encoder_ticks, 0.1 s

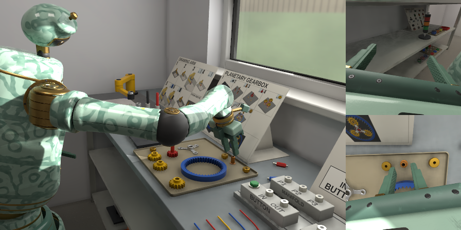R joints 99 43 -80 79 -133 89 3, 698 -279 819, 35 4 -94, 14 -99 1, 32. L joints -33 20 20 88 164 -89 59, 232 309 607, 69 -72 -7, -71 -66 -25, 110. Torso joints 162. Base. Camera 24 -1100 1276, 45 84 -30, 88 -47 1
3173,2536,1137,2952,531,3059,2083,32,1671,2272,2273,3053,3911,1035,2718,110,162,0,0,2048

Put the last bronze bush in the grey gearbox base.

3147,2522,1137,2930,524,3030,2095,32,1671,2272,2273,3053,3912,1035,2718,110,162,0,0,2048
